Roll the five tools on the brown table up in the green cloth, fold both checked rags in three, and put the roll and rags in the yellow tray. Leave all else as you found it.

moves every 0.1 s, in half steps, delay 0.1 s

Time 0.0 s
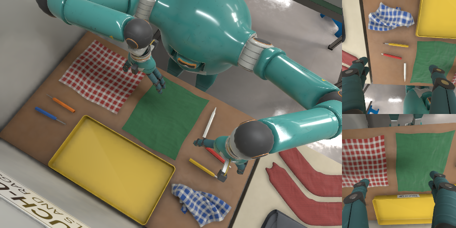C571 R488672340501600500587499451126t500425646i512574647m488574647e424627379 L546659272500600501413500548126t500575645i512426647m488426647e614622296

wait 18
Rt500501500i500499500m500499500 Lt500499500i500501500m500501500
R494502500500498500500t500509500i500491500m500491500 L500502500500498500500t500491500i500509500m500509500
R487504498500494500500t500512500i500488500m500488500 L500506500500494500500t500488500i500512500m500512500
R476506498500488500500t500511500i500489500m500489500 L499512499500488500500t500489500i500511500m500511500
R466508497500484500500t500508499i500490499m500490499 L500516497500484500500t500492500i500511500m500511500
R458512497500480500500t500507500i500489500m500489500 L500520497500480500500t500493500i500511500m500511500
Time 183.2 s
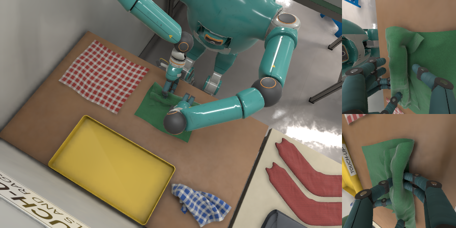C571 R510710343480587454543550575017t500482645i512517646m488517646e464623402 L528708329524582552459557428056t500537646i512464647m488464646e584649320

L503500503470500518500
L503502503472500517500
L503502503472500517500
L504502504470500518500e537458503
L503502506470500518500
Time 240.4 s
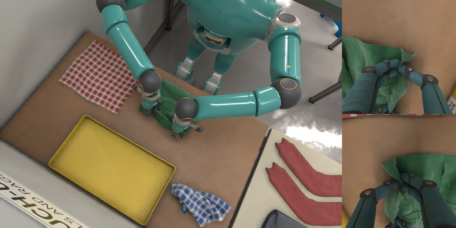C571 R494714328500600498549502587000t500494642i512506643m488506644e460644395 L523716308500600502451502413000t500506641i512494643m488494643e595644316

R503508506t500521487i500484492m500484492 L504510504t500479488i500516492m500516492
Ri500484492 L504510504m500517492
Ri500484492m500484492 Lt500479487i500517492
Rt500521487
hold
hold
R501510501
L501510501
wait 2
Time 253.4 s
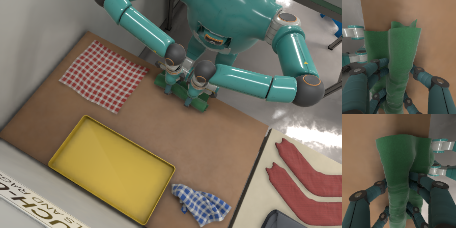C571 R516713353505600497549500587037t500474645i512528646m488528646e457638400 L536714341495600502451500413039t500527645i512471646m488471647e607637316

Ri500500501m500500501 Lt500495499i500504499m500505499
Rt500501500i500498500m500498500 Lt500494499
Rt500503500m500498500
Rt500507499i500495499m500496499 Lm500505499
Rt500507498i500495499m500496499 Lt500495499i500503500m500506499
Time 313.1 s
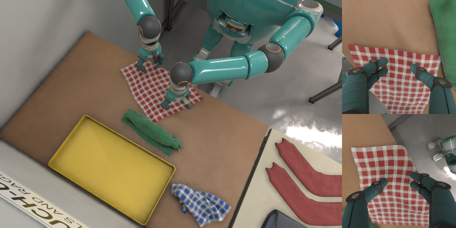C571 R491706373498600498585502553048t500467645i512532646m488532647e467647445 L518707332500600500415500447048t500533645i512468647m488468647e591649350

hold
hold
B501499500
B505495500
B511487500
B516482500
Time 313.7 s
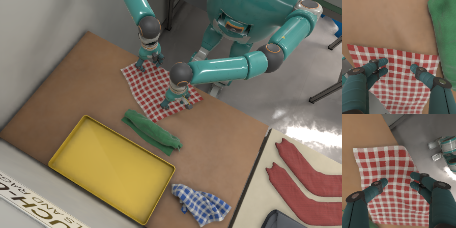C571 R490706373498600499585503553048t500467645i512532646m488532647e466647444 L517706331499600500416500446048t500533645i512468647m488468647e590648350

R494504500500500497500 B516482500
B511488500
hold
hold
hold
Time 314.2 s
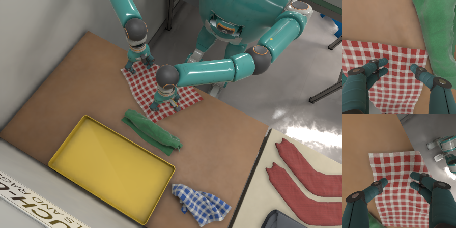C571 R481706371499600499585502553048t500467645i512532646m488532647e456647443 L508707329500600500416500446048t500533645i512468647m488468647e580649348

hold
hold
hold
hold
R501506501 L497506503
R501512504500502500500 L496514507500502500500
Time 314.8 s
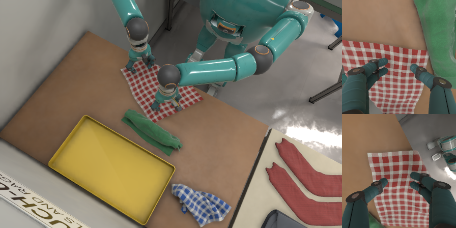C571 R482706371499600498585502553048t500467645i512532646m488532647e457647443 L508707330500600500416500446048t500533645i512468647m488468647e581648348

R503524509501506499500 L493526513500506500500
R504532510501508499500 L490534515500508500500
R504528507 L491530514500506500500
R503518506500504500500 L494518508500504500500
L497508503
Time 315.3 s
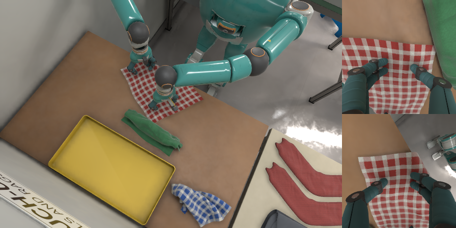C571 R482712373499600499587501550048t500467645i512532646m488532647e456649444 L506713333500600500413500450048t500533645i512468647m488468647e580652349

hold
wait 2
R499502499 L499502501
R500504497 L499504501
R501506499 L499506501
R500504500 L500506500
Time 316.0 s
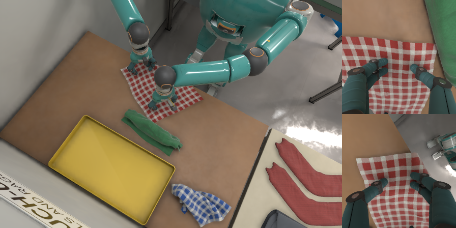C571 R482713373499600499587501549048t500467645i512532646m488532647e456650444 L506715333500600500413500451048t500533645i512468647m488468647e579653349

R499504499501498499500 L503506500
R499504496501496499500 L506508500500496500500
R499504493501492501500 L510506499500492500500i500499500
R497504491500488503500 L513506499500490500500i500498501m500498501
R496504487499486501500 L516506499500486500500i500497501m500497501
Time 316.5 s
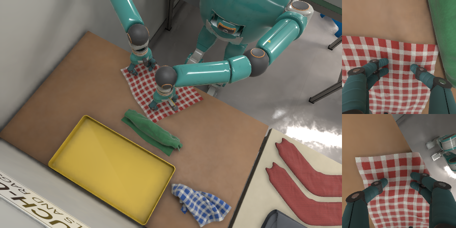C571 R482714373500600500586500552048t500467645i512532646m488532646e456650443 L507715333500600500414500449046t500533645i512470646m488470646e580652348

R496504484500486500500i500500501 L518506499500484500500
R496504482500484500500 L520506497500484500500
R495504480500484500500i500499501 L518506496500484500500i500497501m500496501
R495504480500484500500 L517506495500484500500i500496501
R493504479499484501500i500498500 L516506496500484500500m500496501
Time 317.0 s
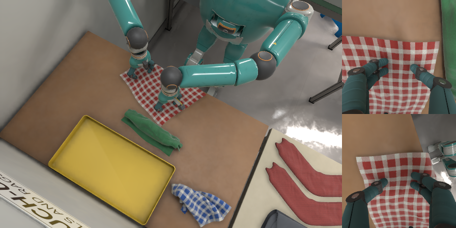C571 R482714369500600500578500563049t500467645i512533647m488532646e457651439 L511715333500600500422500437047t500533645i512469646m488469646e585651344

R493504476499484501500 L514506495500484500500
R495504474499484501500 L516506493500484500500
R493504473500484500500 L514506492500484500500
R493504473500482500500 L513508490500484500500
R492504472499482501500i500498500 L511506489500484500500
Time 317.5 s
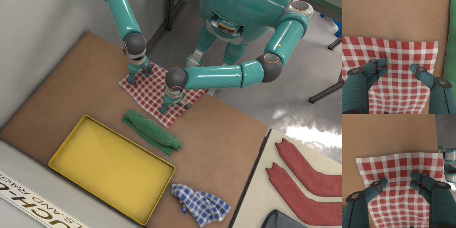C571 R480714363500600500568500574048t500467645i512532647m488532646e459652434 L515715332500600500432500427049t500533645i512467647m488467647e589650342

R493504470499484501500 L511506489499484499500
R492504469500484500500 L510506490499484499500
R492506466500484500500 L509506489499484501500i500499500m500500501
R492504469499486501500 L507506487499484501500
R493504473499488501500 L507508487499486499500i500501500m500501500
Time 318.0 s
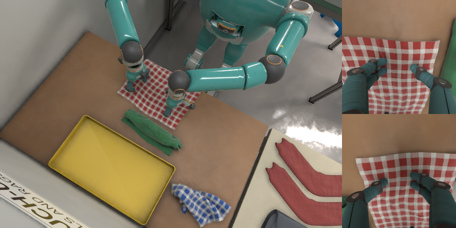C571 R478714355500600500556500583048t500467645i512532647m488532646e462654428 L517715330500600501444500417050t500533645i512466647m488466647e591650340

R495504480499490501500 L504508490499492499500
R497504486 L503506494500496500500m500502500
R499504493500498500500 L503506494i500502500m500502500
L501506496497498500500m500502500
Ri500500501 Li500502500m500502500
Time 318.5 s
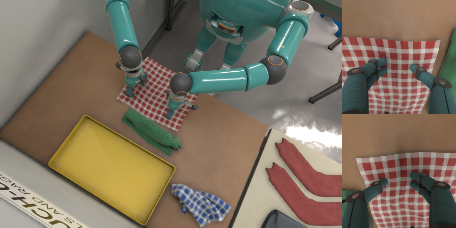C571 R477714350500600500550500587048t500467645i512531647m488532646e464655424 L519715328500600501450501413049t500533645i512467647m488467647e592650340

Ri500500501
R499506499 Li500502500m500502500
Ri500501500 L500506497501500499500
L500508497503500497500m500502500
R499508499 L499508499
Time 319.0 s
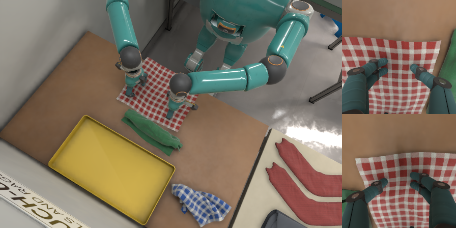C571 R477714350500600500550500587048t500467645i512532647m488532646e464655424 L519715328501600501450502413048t500533645i512468647m488468647e592650340

L499508499
R500508500 L499510499
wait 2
R499508499 Lt500501501
R499510499501500499500
R499510499504500499500
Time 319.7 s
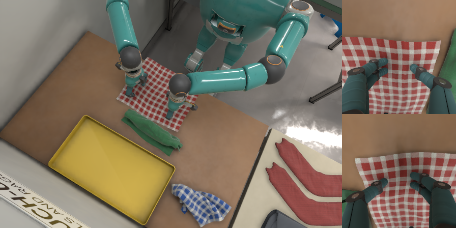C571 R477714350500600500550500587048t500467645i512532646m488532646e464655424 L519715328501600502451502413047t500533645i512468647m488468646e591650340

R499508499
Rt500500501
R500508500501500499500
Lm500500501
Rt500499501 Lt500502500
Li500500501
hold
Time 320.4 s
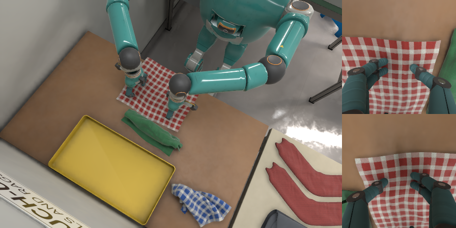C571 R477714350501600501550499587048t500468645i512532647m488532646e464655423 L519715328501600501450502413047t500533645i512469647m488468647e591650340

R500510500500498500500 Lt500502501i500499500
R500510500499498501500
R500510500499500501500 Lm500499500
Rt500498500
hold
hold
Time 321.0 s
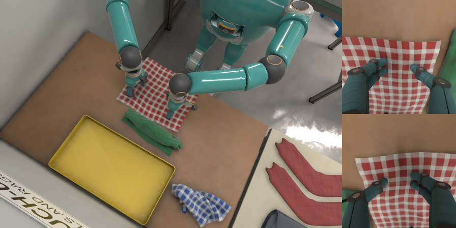C571 R477714350500600500549500587048t500467646i512532646m488532646e464655424 L519715328501600501450502413048t500533646i512468647m488468647e591650340

R499508499501500499500t500499500
R499508499503500497500 L500510500500500500500
R499510499504500499500 Lm500499500
L500510500500500500500
Lt500501500
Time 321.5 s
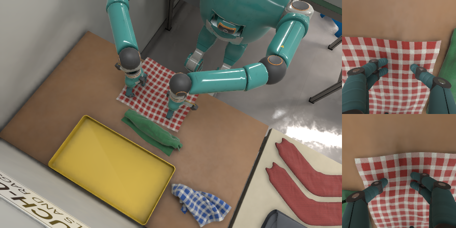C571 R477714350501600501550499587048t500467645i512532647m488532646e464655423 L519715328501600501450501413048t500533646i512468646m488468646e591650340

hold
Ri500499500
L499508499
Lt500501500
hold
Lm500498501
R499508501500500500500 L500510500
Rt500503500i500497500m500497500 Lt500496499i500502500m500502500
Rt500512497i500491498m500491498 Lt500488498i500508499m500508499
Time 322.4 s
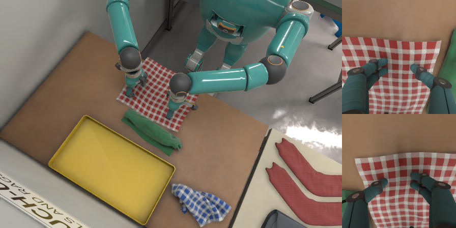C571 R477714350500600501550499587048t500467645i512532647m488532646e464655424 L519715328501600501450501413048t500534646i512468646m488469646e591650340

R500510500t500520495i500485497m500486497 Lt500480495i500514497m500514497
Rt500519495i500485497m500486497 Lt500481495i500515497m500515497
Rt500514497i500488498m500488498 L500508497t500485495i500514497m500514497
Rt500504500i500494500m500494500 Lt500495500i500507500m500507500
R500506500t500499502i500498501m500498501 L500506497t500501502i500502501m500502501
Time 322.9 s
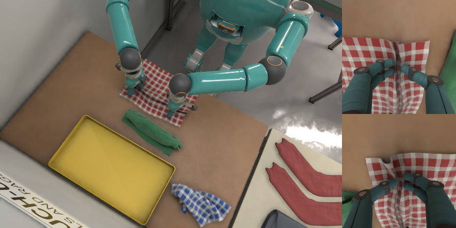C571 R477715350501600501550499587011t500488640i512516643m488516643e464655423 L519716328501600501450501413009t500511640i512485643m488485643e591650340

R500506500t500496503i500500502m500500502 Lt500504503i500499502m500499502
R499508499t500496503i500502502m500502502 L500508497t500504503i500498502m500498502
R499510499 Lt500504502
Rt500496502 L499510499t500504502i500497502m500497502
Ri500502502m500502502 Lt500504502
R499510501t500495502i500503502m500503502 Lt500505502i500496502m500496502
Rt500492502i500506502m500506502 Lt500507502i500494502m500494502
R500510500t500490502i500509502m500509502 L501510499t500510502i500491502m500491502
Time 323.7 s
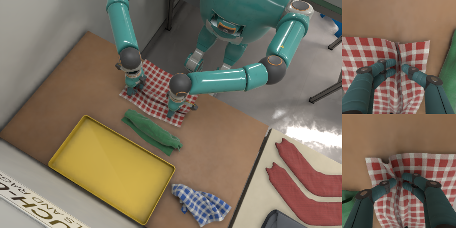C571 R477714350500600501550499587012t500485643i512515645m488515645e464655424 L519715328500600501450501413011t500514643i512486644m488486644e591650340

Rt500490502i500510502m500510502 Lt500511502i500490502m500490502
R499510499t500490502i500510501m500510501 Lt500510502i500490502m500490502
R497510500t500491502i500509501m500509501 Lt500509502i500490502m500490502
R499510501t500492502i500508501m500508501 L500510500t500508502i500491502m500491502
Li500492502m500492502
